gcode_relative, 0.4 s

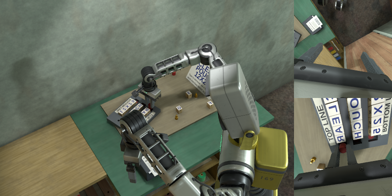R 474 -346 71, 0 0 -100, 89 -45 0, 19. L 371 233 448, 0 0 -100, 0 100 0, 110. Base. Camera 160 836 1453, 18 -65 -74, -97 -23 -4

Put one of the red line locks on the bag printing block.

T1 G91 G1 X0.4 Y2.4 Z-2.8 A0.0 B0.0 C0.0 S0.0
